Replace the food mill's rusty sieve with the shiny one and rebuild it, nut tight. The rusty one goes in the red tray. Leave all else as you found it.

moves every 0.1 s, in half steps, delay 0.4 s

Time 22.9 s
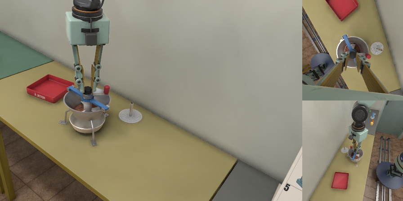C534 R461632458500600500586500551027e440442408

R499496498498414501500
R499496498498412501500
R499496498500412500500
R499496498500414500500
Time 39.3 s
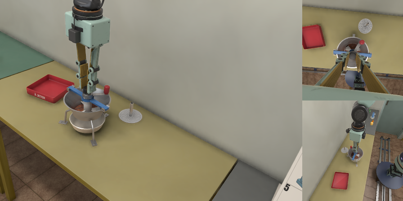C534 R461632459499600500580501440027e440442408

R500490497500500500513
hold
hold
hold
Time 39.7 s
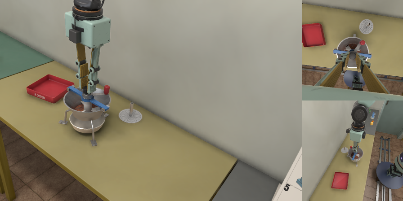C534 R461632459500600500580500440027e440442408

hold
R500498500
R498502501498506501500
R500500500500532500500
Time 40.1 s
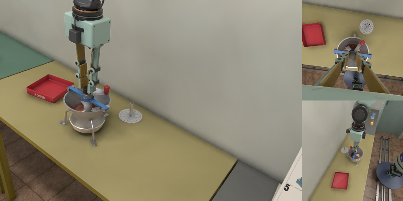C534 R461631459500600500580501441041e440442407

R500502500500564500500
R500502500500584500500
R500502500500588500500
R500502500500586500500
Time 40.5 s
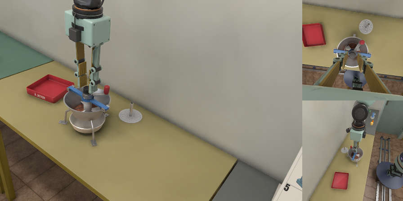C534 R461630458499600500578500438041e440441407

R500502500500584500500
R500502500500582500500
R500502500500582500500
R500502500500582500500
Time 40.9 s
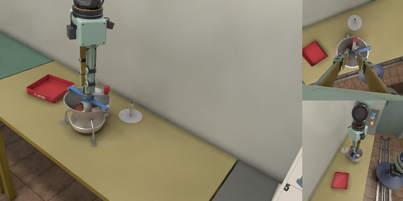C534 R461631458500600500531500405040e440442408

R500504500500582500500
R500502500500562500500
R500500500500530500500
hold
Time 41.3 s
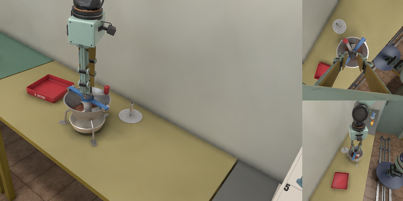C534 R461631458500600501471501404040e440442408

R500500500500500500460
hold
hold
hold
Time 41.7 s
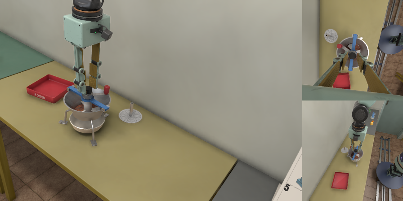C534 R461631458500600501439501420041e440442408

hold
hold
R500500500500498500500
R500500500500478500500
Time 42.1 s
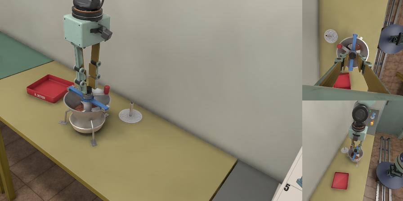C534 R461631459500600501440501420028e440442408

R500498500500446500500
R500498500500424500500
R500496500500418500500
R500498500500418500500
